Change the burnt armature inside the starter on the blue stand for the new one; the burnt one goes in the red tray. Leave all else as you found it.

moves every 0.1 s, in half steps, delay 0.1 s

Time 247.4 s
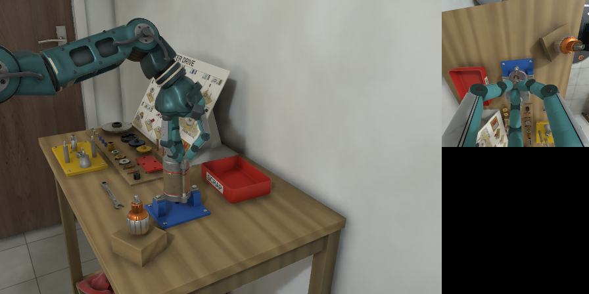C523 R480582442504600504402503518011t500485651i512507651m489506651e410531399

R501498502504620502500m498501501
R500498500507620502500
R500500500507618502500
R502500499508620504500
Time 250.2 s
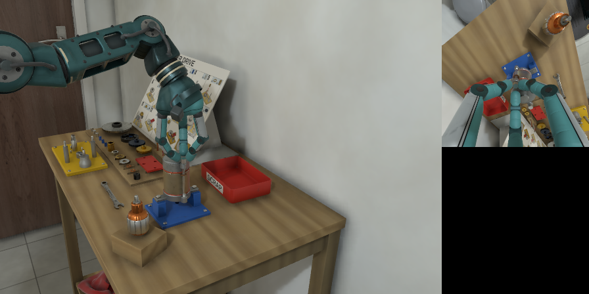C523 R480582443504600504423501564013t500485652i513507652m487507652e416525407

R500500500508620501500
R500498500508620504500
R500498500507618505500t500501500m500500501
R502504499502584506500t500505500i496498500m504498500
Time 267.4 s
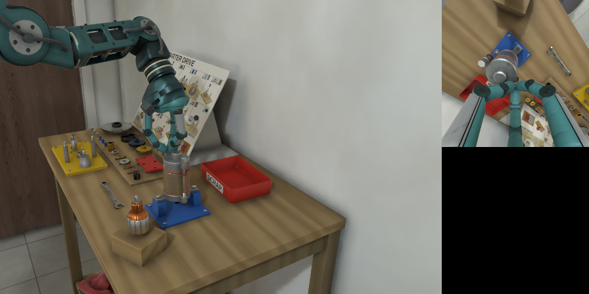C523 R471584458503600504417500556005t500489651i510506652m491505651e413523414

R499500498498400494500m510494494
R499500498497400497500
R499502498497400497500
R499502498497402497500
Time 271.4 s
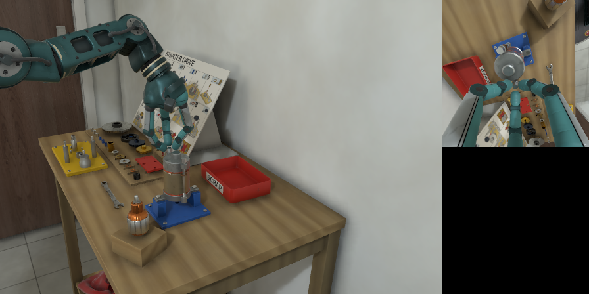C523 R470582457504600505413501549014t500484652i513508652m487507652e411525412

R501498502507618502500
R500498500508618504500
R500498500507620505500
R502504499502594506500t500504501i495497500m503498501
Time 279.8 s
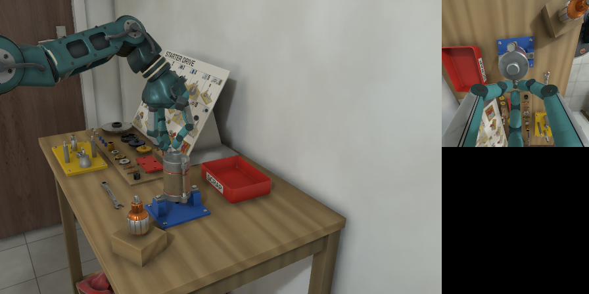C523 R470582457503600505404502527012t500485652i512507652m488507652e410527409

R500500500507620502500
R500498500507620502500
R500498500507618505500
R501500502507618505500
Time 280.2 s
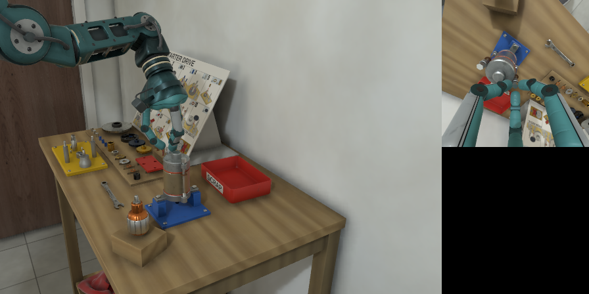C523 R470582458506600506449498586014t500485652i513508652m487507652e415520417

R503504500502598506500t500505500i496498500m504498500
R503510500498552507500
R500512497497498505500t500501500i499499500m501499500
R499508498497448500500t500504498i495497497m505497497
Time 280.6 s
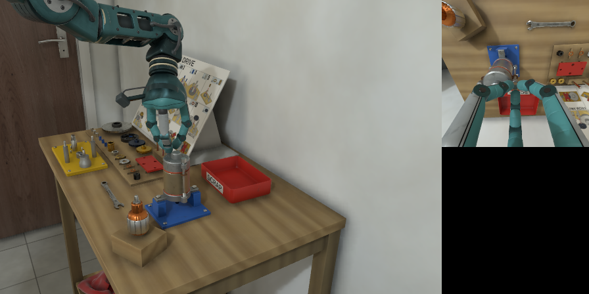C523 R471583458504600504498496600008t500487653i511506653m490506652e426504426

R498506501497416497500t500506496i492496495m507496495
R499502498496404495500t500508496i490494495m508495495
R499500498496400495500t500508496i490494495m508495496
R500500500496400495500t500509496i490494494m509495495
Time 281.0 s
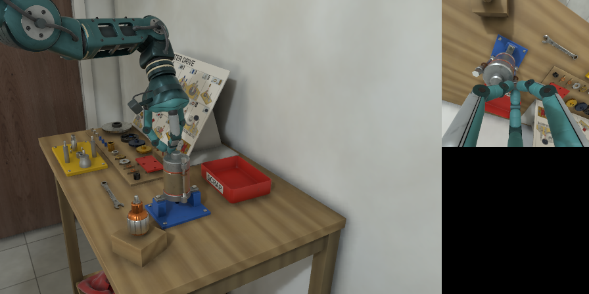C523 R470584458504600504438499578006t500488652i510506652m491505651e416519418

R500500500496400495500t500510495i489493493m510494494
R500500497496400495500i488493493m511494494
R500500497496400495500
R502500499496402495500
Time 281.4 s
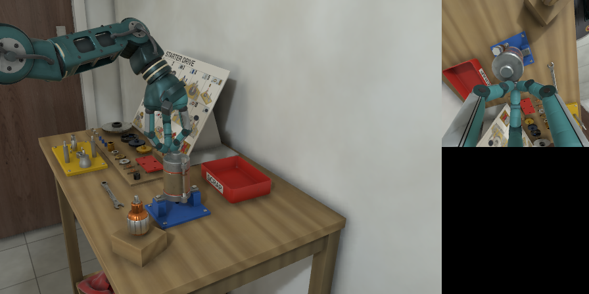C523 R470584458503600504401503517005t500489652i510506652m491505651e409528408

R502500499497402497500
R502500499497400497500
R502496499499416496500t500506497i492495496m507496496
R502490499500452497500t500501499i499499499m501499499
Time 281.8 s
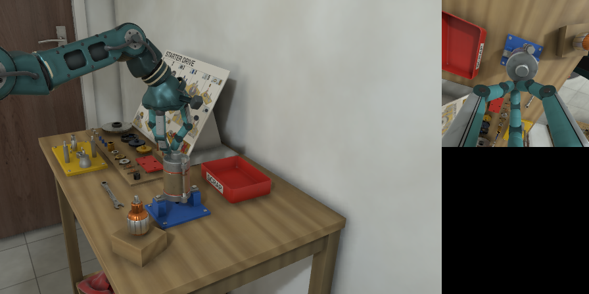C523 R470584458503600504410504457005t500489652i510506652m491505651e407531401

R502486499500500500500t500499500i501500500m499500500
R502488499501554502500t500498500i501501500m499501500
R498498501503594503500t500496500i503502500m497502500
R498500501504612505500t500497501m497502501
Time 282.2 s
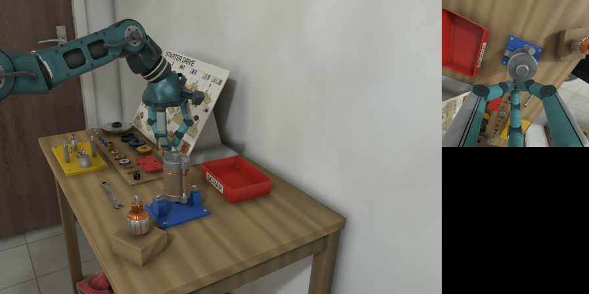C523 R470582457503600504402504479008t500487652i511506652m490506651e407531403

R501500502504618505500t500498501i502501501m497502501
R501500502505618503500i502501501
R500500503507620502500
R498500501507620502500t500499500
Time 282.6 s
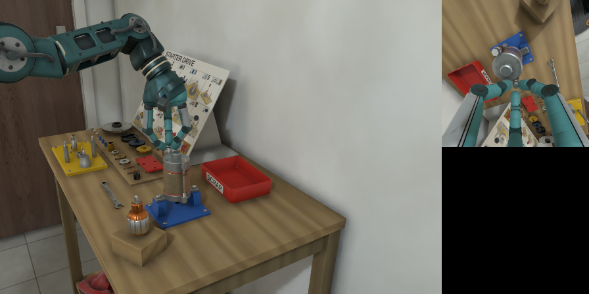C523 R470582457504600505420500560014t500485653i513508652m487507652e412523413

R500498500508620504500
R500498500507618505500
R502498499505608506500
R502498499504566505500
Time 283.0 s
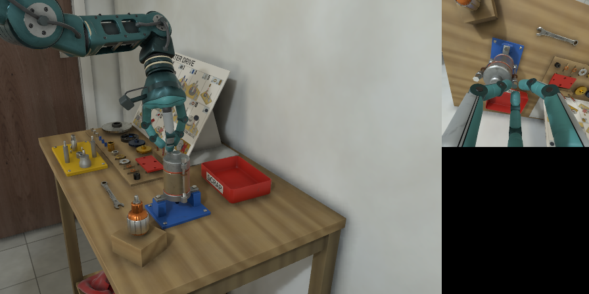C523 R470582458506600506491495599014t500484652i514508653m487507652e423510423

R502500499501524502500
R500500497
hold
hold
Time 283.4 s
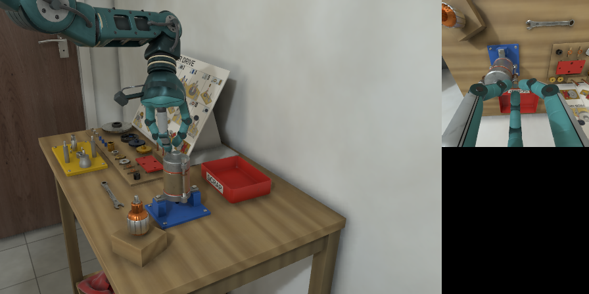C523 R470582457506600505502494600014t500484652i514508653m487507652e425508424

R501510502497500503500t500503500i497498500m502499500
R501516502495494504500t500505500i495497500m504498500
R503512503497462503500t500505500
R501506502497426500500t500503499i496497498m504498499
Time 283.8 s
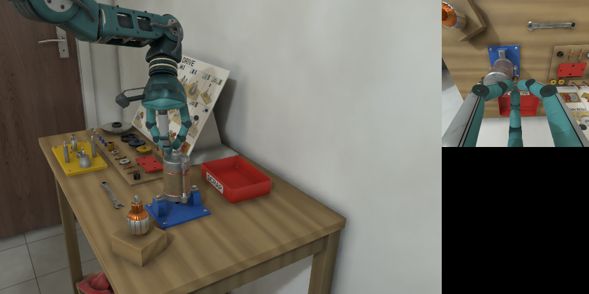C523 R471584457504600504497496600009t500487653i511506653m489506652e426505426

R499500498496408495500t500506497i492495495m507496496
R499500498498402494500t500509494i487492491m511493492
R500500500496400495500t500510494m512493492
R500500500496400495500
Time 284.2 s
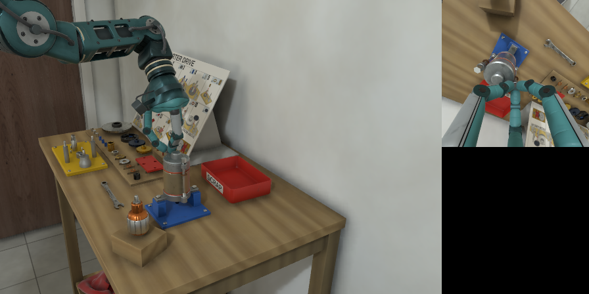C523 R470584458503600504429500571005t500489651i510506652m491505651e415520416

R500498500496402495500
R499498498498400494500t500509496
R502498499496400495500
R502498499497402497500
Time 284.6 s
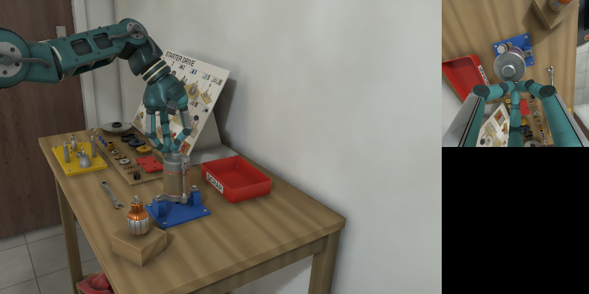C523 R470584458504600504401503515005t500488652i510506652m491505651e409527409

R500498500497400497500
R502498499499406496500t500507496i490494494m509495495
R502490499499436496500t500503498i496498498m503498498
R500484500500480497500t500499500i501500500m499500500
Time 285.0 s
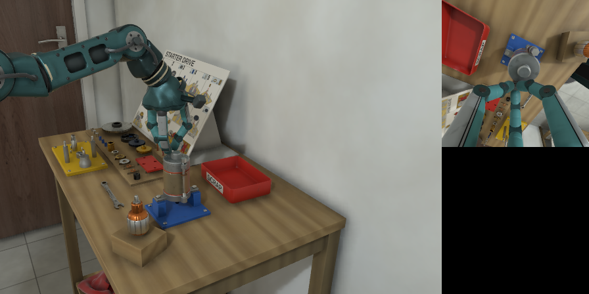C523 R470584457503600504415505447006t500488652i510506652m491505652e407532399

R500486500501534502500t500499500
R497496500502580506500t500496501i503501500m498501500
R500500500502606506500t500496501i503502501m496502501
R501500502503616503500i503502501m496502501
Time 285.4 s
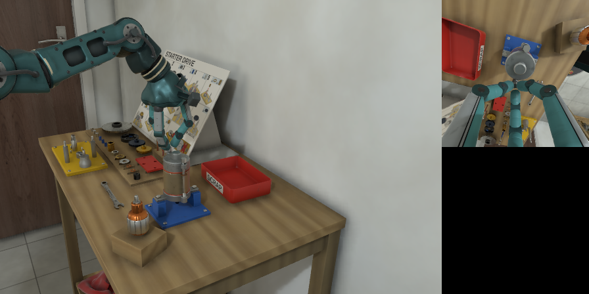C523 R470582457503600504400503491009t500486652i511507652m490506651e408530404

R501500502504620502500
R501500502507620502500m498501501
R500500500507618502500
R500500500508620504500
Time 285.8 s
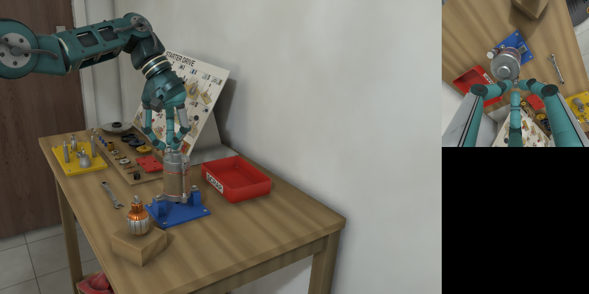C523 R470582457505600505421500562014t500485652i513508652m487507652e412524412

R501498502507620505500
R503498500505618506500t500501500i499499500m501500500
R503504500502584506500t500505500i496498500m504498500
R502514499498536507500
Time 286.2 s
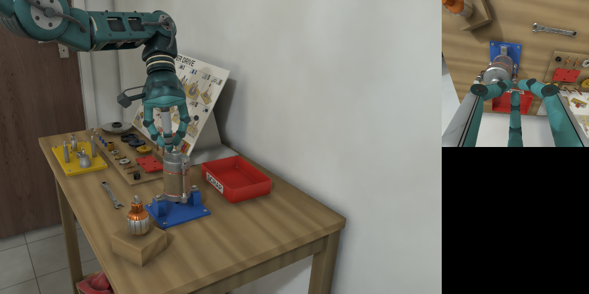C523 R471582458506600505493495600013t500485652i513507653m487508652e422511422

R499514498495480504500t500502499i496498498m504498498
R500506500497434500500t500505497i493496496m506496496
R499502498497408497500t500506496i492495495m507496496
R499500498496398495500t500508496i491495495m507496496
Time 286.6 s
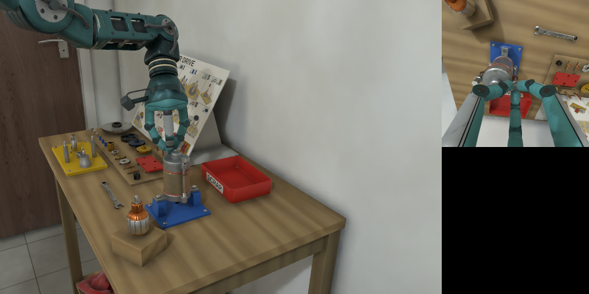C523 R471584458503600504472497596007t500488652i510506652m491505651e424508424

R499500498496398495500i490494495m508495496
R500500500496402495500t500509496i489494494m509495495
R500500500496402495500t500510495i488493493m510494494
R499500498498400494500i487492492m511494494
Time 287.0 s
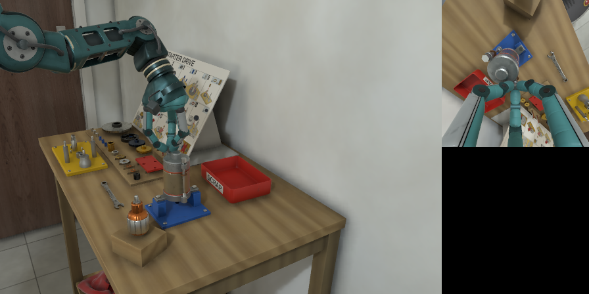C523 R470584458503600504415501553005t500488652i510506652m491505651e413522415

R500500497498400494500
R502500499496400495500
R500500500496400495500
R502500499497402497500i489493493m510494494
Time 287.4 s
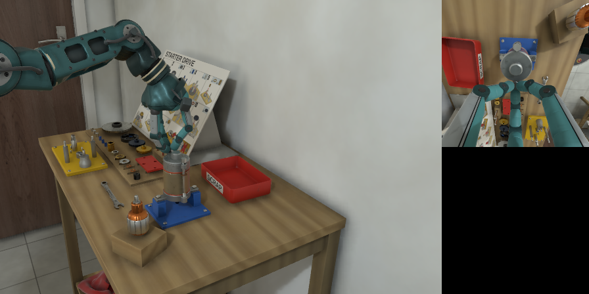C523 R470584458503600503402504483005t500488652i510506652m492505651e407530404

R502494499497430497500t500504498i495497497m504497498
R503486500t500499500i501500500m499500500
R501486502501524502500
R500494500504572505500t500496501i502501500m498501500
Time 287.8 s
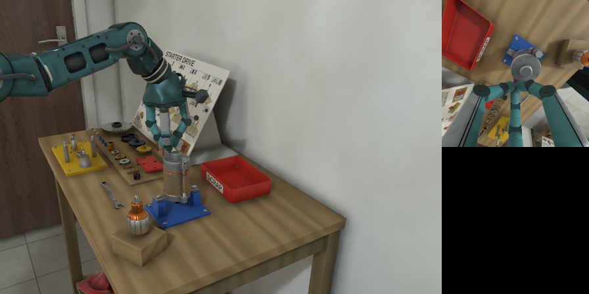C523 R471582458503600504412505452005t500489651i509505651m492505651e407532400

R497500500504602505500t500497501i504502501m496502501
R498500501503616503500t500497501m496502501
R501500502503618503500
R501500502505620503500m498501500
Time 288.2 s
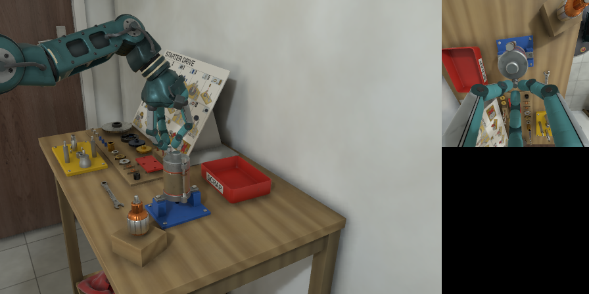C523 R470582457503600504402503518012t500485652i513507652m488507652e408529406

R503500500507620502500m498501500
R502500499507620502500
R500498500508620504500
R500498500508620506500
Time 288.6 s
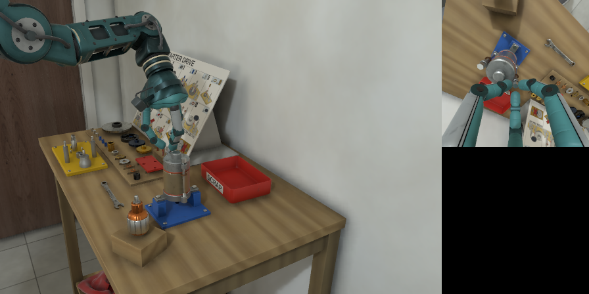C523 R470582458506600506450498587014t500485653i513508652m486508652e416519417

R503504500502592506500t500505500i496498500m503498500
R503512500497546505500
R500512500495492504500
R500508500497442500500t500501499i499500499m499500500
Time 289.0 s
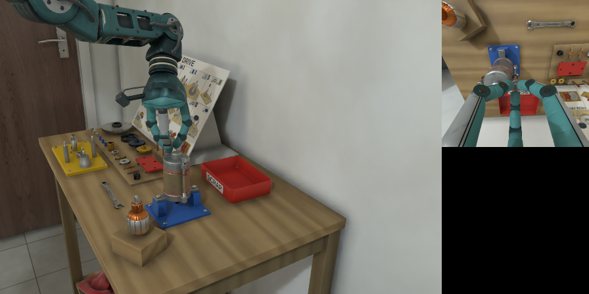C523 R471583458505600504500496600009t500487653i511506653m488507652e426505425

R499504498497410497500t500506497i494497497m504498498
R497502500496400495500t500510495i489494494m509495495
R500502500496398495500t500512494i486492492m512493493
R500500500496400495500
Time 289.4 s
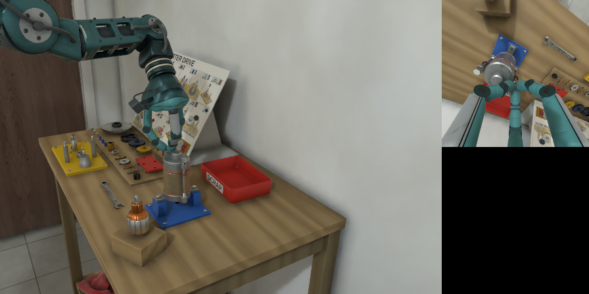C523 R470584458504600504442499582006t500488652i510506652m491505651e418516420

R498500501496400495500
R498500501496400495500
R500500500496400495500m509495495
R500500500497402497500
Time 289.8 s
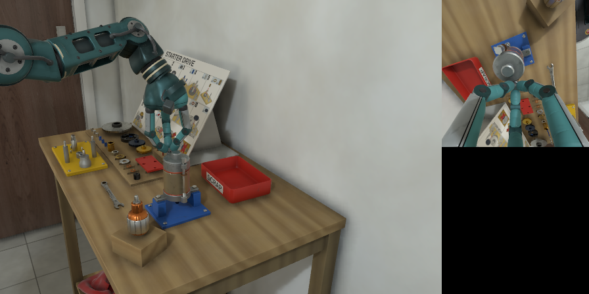C523 R470584458503600504403502522005t500489652i510506652m491505650e410526410

R500500500497402497500
R500500500496400495500
R500496500498422494500t500506497i494496496m504497497
R500488500500460497500t500499500i499500500m501500500
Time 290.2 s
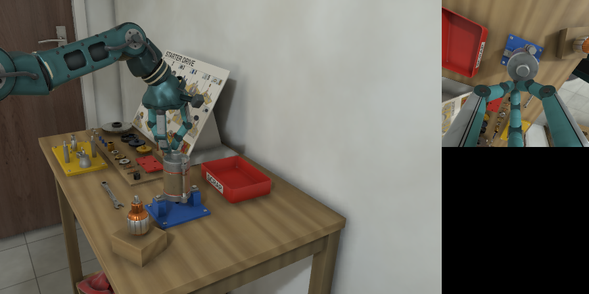C523 R470584458503600503411505454005t500489652i510506652m491505651e407531401

R500484500501512502500i501500500m499500500
R500490500503564503500t500497500i501501500m498501500
R500500500504598505500t500496500i504502500m496502501
R500502500504614505500m497502501
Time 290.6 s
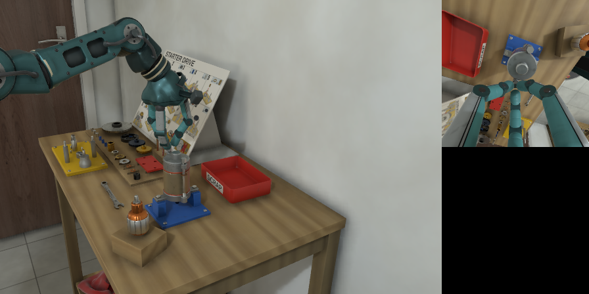C523 R470581458503600504402504482008t500487652i511506652m490506650e407531403

R500500500504620505500t500498501m497502502
R501500502505620503500
R501500502505618503500m498501501
R501498502507618502500
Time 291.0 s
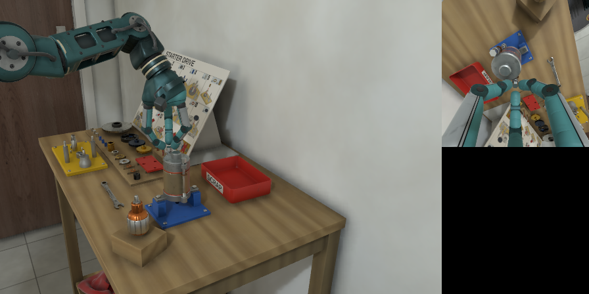C523 R470582458504600505423500563014t500485653i513508652m487507652e413523414

R500498500507618502500
R502500499507620505500
R502498499505602506500
R502498499501558504500
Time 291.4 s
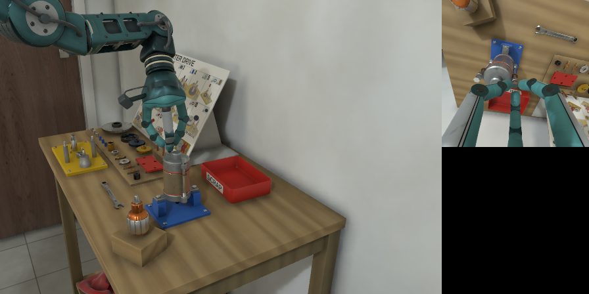C523 R470582458507600506486495599014t500485653i513508652m486508652e421513421

hold
hold
hold
R501508502500502503500t500505499i497498500m504498500
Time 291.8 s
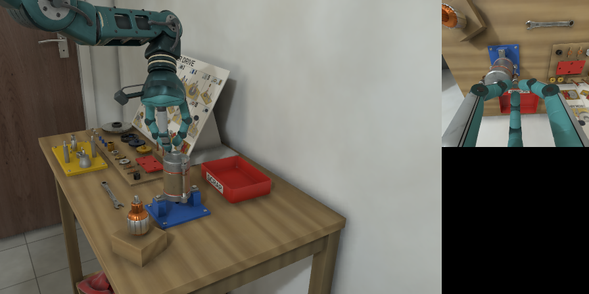C523 R470581457506600505502495600014t500485653i513508652m486508652e425508424

R501516502498500504500
R501512502496468501500t500504500m504498500
R500504503496430498500t500501499i499500499m501499499
R498500501497410497500t500505497i495497497m505497496
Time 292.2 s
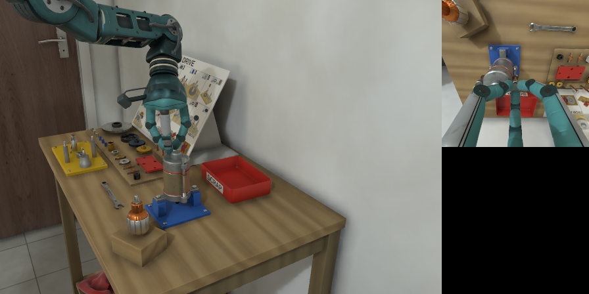C523 R471584458504600503487497599008t500487653i511507652m490506652e426505426

R497500500497404497500t500510494i490494493m510494493
R500500500496404495500t500512494i488493493m511493493
R500500500496406495500i490494494m510494494
R500498500498406494500
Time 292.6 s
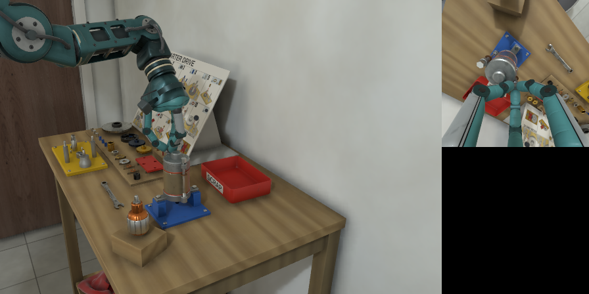C523 R470584458503600504422500562005t500489652i510506651m491505651e414522415

R499500498498406494500t500510495
R499500498497406497500
R500500500497406497500
R502500499497406497500
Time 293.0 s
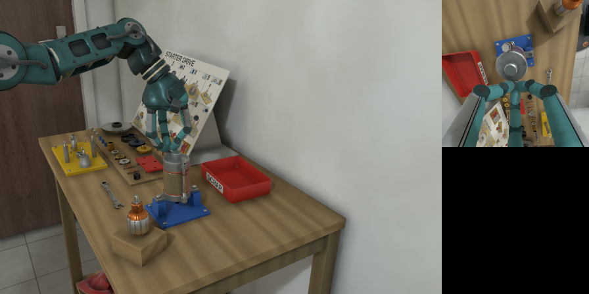C523 R470583458503600504400503499005t500489652i510506651m491505651e408529405

R502500499496412495500t500508496i492495496m507496496
R502500499499444496500t500503499i497498499m502498499
Rt500499500i501500500m499500500
Rt500499500m499501500
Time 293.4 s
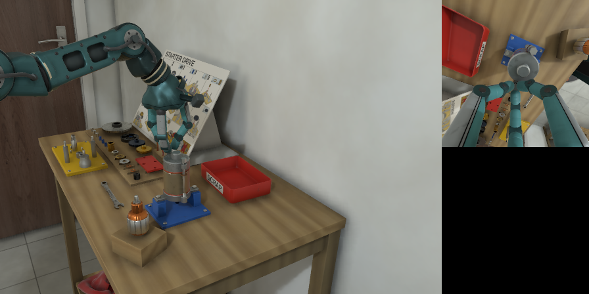C523 R470583458504600504409505458006t500488652i510506651m491505651e407532401

Rt500498500i501501500m499501500
hold
R502498499t500499500
R500492500i500500499
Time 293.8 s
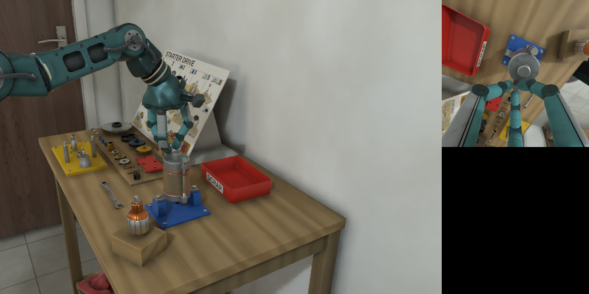C523 R471583458504600504409505458010t500486652i512507651m489506651e406532400

R500484500498502501500
R499482498498512501500
R502482496498528501500t500497500i503502501m497502500
R508486491498542504500t500491500i508505502m491505501
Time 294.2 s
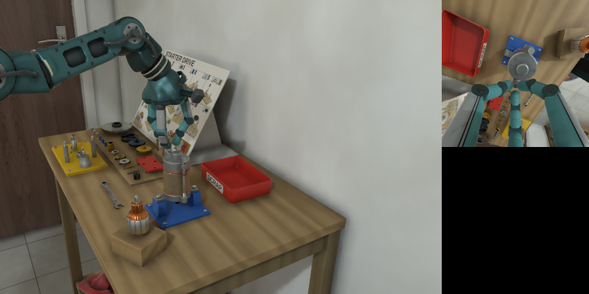C523 R470581457504600504407505464010t500486652i512507651m489506651e407531401

R513490484498552504500t500485500i513507501m486508501
R513494478498556504500t500482500i516509501m483510501
R513498478498552504500t500482500i517510500m483510500
R513500481497544503500t500484500i516509500m484509500
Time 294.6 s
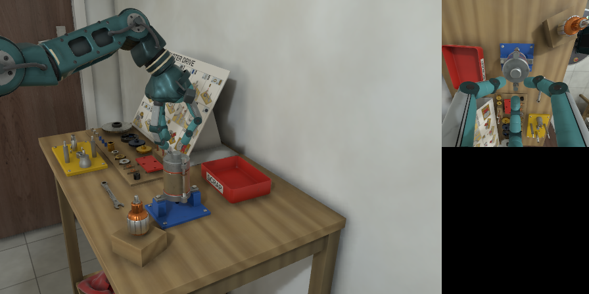C523 R473579453501600502400501505049t500466652i528516652m472516652e410529405

R513500484497536503500i511506500
R508500488498528501500
R505500490498520501500t500498500
hold
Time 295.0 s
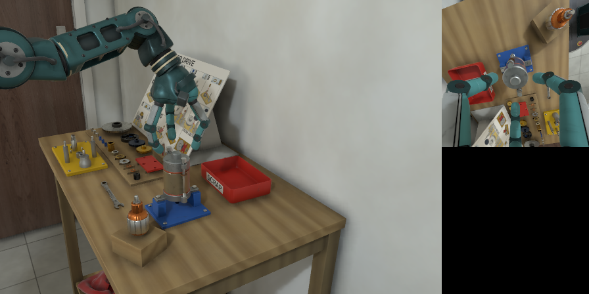C523 R475579451500600501403500525071t500456652i538522652m462522652e412527407

R500500497500504500500
hold
R502500499
hold
hold
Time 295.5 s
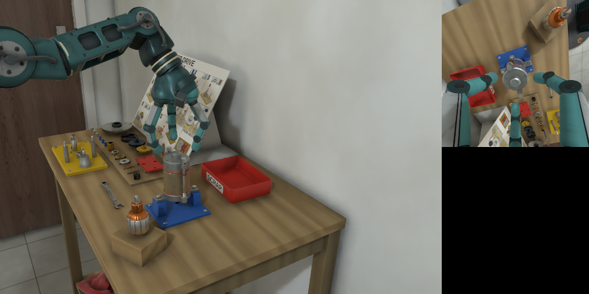C523 R475579450500600500404500528072t500456652i538522652m462522652e413527407

hold
R500498500
Re501508502
Re501516502
Re503522503
Re503526503
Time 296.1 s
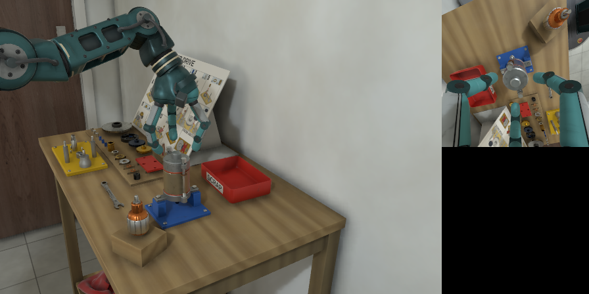C523 R475579450500600500404500528072t500456652i538522652m462522652e413528407

R498498501e504530505
Re505532506
Re506534508
Re508534506
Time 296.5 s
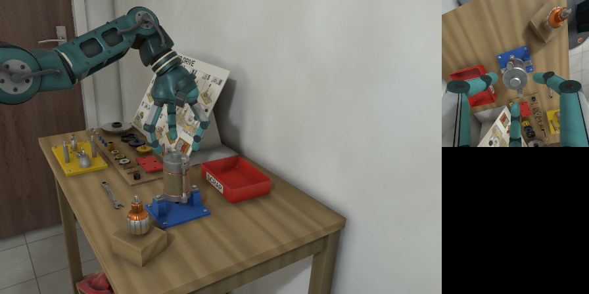C523 R475578450500600500404500528072t500456652i538522652m462522652e413534408

Re509534508
Re509534508
Re511534509
Re511532509
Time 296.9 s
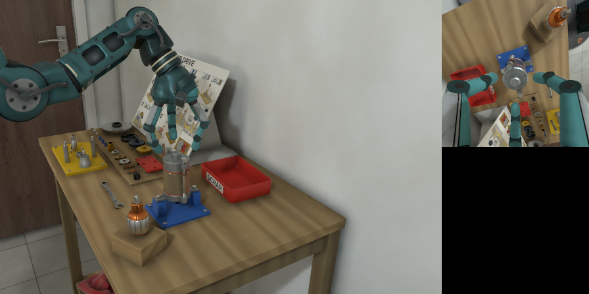C523 R475578450500600501404500528072t500456652i538522652m462522652e415542409

Re511530509
Re509526508
R502500499e509522508
Re508516506
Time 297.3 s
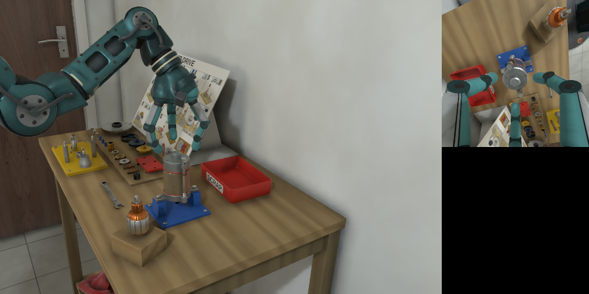C523 R475578450500600500404500528072t500456652i538522652m462522652e417548411

R500502500e504512505
Re503508503
hold
hold
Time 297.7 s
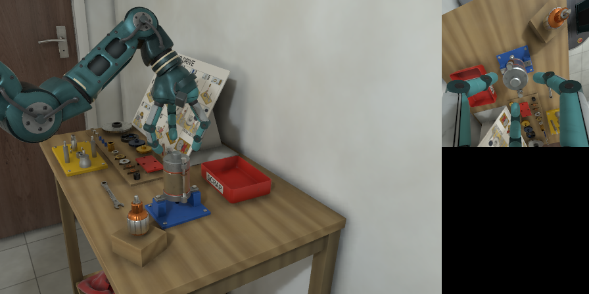C523 R475579450500600500404500528072t500456652i538522652m462522652e418551412

hold
hold
R502502499500514500500
R502502499498526501500
